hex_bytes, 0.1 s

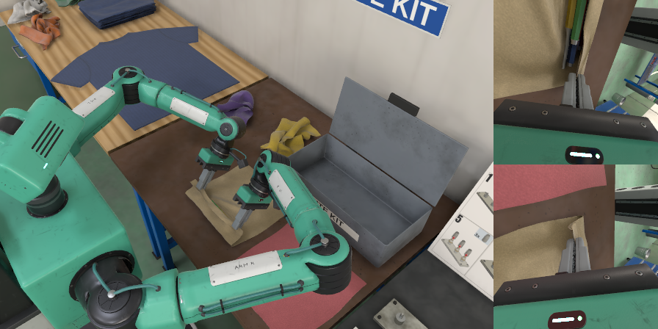R -46 973 711, -49 78 -38, -62 -62 -48, 2. L -161 972 862, -48 79 -38, -62 -61 -49, 2. Base. Camera 1012, -1 71 70, 100 2 0

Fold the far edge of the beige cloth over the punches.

800800800800800800FFF800800800800800800FFF800800800
